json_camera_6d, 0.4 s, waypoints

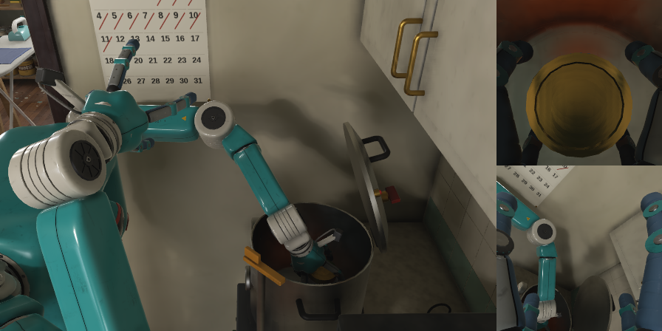R -153 -97 629, 18 -47 86, 98 5 -17, 126, tips 0 -73 123, 72 0 123, 0 72 123, -72 0 123. L 179 276 1092, 44 69 57, 77 3 -63, 104, tips 0 58 123, 59 0 123, 0 -59 123, -59 0 123. Camera 1007, 0 -84 -54
{"right": {"position": [-0.153, -0.097, 0.629], "rotation": [-0.038, -0.879, -0.475, 0.984, 0.051, -0.172], "gripper": 0.126, "thumb": [0.000, -0.073, 0.123], "index": [0.072, 0.000, 0.123], "middle": [0.000, 0.072, 0.123], "ring": [-0.072, 0.000, 0.123]}, "left": {"position": [0.179, 0.276, 1.092], "rotation": [0.453, -0.720, 0.525, 0.774, 0.025, -0.633], "gripper": 0.104, "thumb": [0.000, 0.058, 0.123], "index": [0.059, 0.000, 0.123], "middle": [0.000, -0.059, 0.123], "ring": [-0.059, 0.000, 0.123]}}

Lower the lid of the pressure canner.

{"right": {"position": [-0.153, -0.097, 0.629], "rotation": [-0.039, -0.879, -0.475, 0.984, 0.050, -0.173], "gripper": 0.126, "thumb": [0.000, -0.073, 0.123], "index": [0.072, 0.000, 0.123], "middle": [0.000, 0.072, 0.123], "ring": [-0.072, 0.000, 0.123]}, "left": {"position": [0.164, 0.205, 1.042], "rotation": [0.456, -0.738, 0.497, 0.739, 0.003, -0.674], "gripper": 0.080, "thumb": [0.000, 0.046, 0.123], "index": [0.044, 0.000, 0.123], "middle": [0.000, -0.046, 0.123], "ring": [-0.046, 0.000, 0.123]}}
